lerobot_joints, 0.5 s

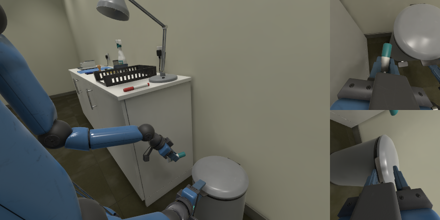R joints -17 4 41 1 28 -85, 537 -80 375, 92 27 -30, 31 -1 95, 46. L joints -14 3 77 -3 -46 -2, 558 107 417, 56 -9 -83, -27 -96 -7, 23. Torso joints 388. Camera 189 -398 933, 52 77 -38, 80 -59 -10
{"right_j1.pos": -16.8, "right_j2.pos": 4.4, "right_j3.pos": 40.6, "right_j4.pos": 1.0, "right_j5.pos": 27.5, "right_j6.pos": -85.2, "right_grip.pos": 49, "left_j1.pos": -14.0, "left_j2.pos": 3.2, "left_j3.pos": 77.1, "left_j4.pos": -3.4, "left_j5.pos": -46.0, "left_j6.pos": -1.7, "left_grip.pos": 25, "t1.pos": 387.8}

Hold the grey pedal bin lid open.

{"right_j1.pos": -15.9, "right_j2.pos": -5.3, "right_j3.pos": 77.6, "right_j4.pos": -0.7, "right_j5.pos": -6.5, "right_j6.pos": -82.2, "right_grip.pos": 7, "left_j1.pos": -13.9, "left_j2.pos": 3.2, "left_j3.pos": 77.0, "left_j4.pos": -3.4, "left_j5.pos": -46.0, "left_j6.pos": -1.7, "left_grip.pos": 0, "t1.pos": 387.9}
